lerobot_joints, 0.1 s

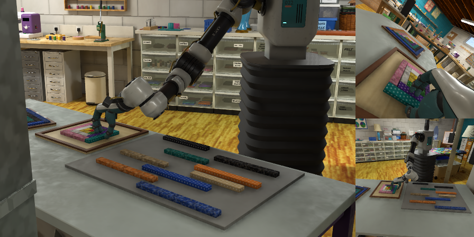R joints 21 36 55 -16 -101 110, 312 -664 869, -18 -21 -96, -62 -73 28, 27, tips 15 25 125, 24 68 126, 7 67 125, -10 41 59, -22 41 54. Torso joints 399. Base. Camera 1732 -411 1316, -96 0 -27, -1 100 0
{"j1.pos": 20.9, "j2.pos": 36.1, "j3.pos": 55.4, "j4.pos": -16.0, "j5.pos": -101.0, "j6.pos": 109.6, "grip.pos": 28, "thumb_x.pos": 15.3, "thumb_y.pos": 25.5, "thumb_z.pos": 124.6, "index_x.pos": 24.1, "index_y.pos": 68.0, "index_z.pos": 125.9, "middle_x.pos": 6.8, "middle_y.pos": 67.1, "middle_z.pos": 125.3, "ring_x.pos": -10.2, "ring_y.pos": 41.4, "ring_z.pos": 59.2, "little_x.pos": -21.8, "little_y.pos": 41.1, "little_z.pos": 53.8, "t1.pos": 399.4, "forward.pos": 0.0, "left.pos": 0.0, "turn_left.pos": 0.0}

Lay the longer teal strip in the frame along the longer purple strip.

{"j1.pos": 20.5, "j2.pos": 36.6, "j3.pos": 56.9, "j4.pos": -15.5, "j5.pos": -102.1, "j6.pos": 109.2, "grip.pos": 28, "thumb_x.pos": 15.3, "thumb_y.pos": 25.8, "thumb_z.pos": 124.6, "index_x.pos": 24.1, "index_y.pos": 67.9, "index_z.pos": 125.9, "middle_x.pos": 6.8, "middle_y.pos": 67.2, "middle_z.pos": 125.2, "ring_x.pos": -10.3, "ring_y.pos": 40.6, "ring_z.pos": 63.7, "little_x.pos": -21.6, "little_y.pos": 40.5, "little_z.pos": 56.0, "t1.pos": 399.4, "forward.pos": -0.1, "left.pos": -0.2, "turn_left.pos": 0.0}
